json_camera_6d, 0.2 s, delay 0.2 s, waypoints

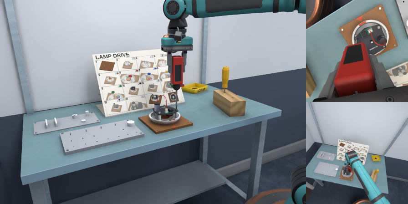R 92 -126 949, 2 94 34, -98 8 -17, 42. Base. Camera 410, -3 -95 -32
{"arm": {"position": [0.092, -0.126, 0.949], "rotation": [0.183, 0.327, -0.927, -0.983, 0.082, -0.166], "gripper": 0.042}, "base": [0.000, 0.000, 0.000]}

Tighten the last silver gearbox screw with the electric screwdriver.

{"arm": {"position": [0.091, -0.143, 0.934], "rotation": [0.252, 0.320, -0.914, -0.968, 0.104, -0.230], "gripper": 0.032}, "base": [0.000, 0.000, 0.000]}
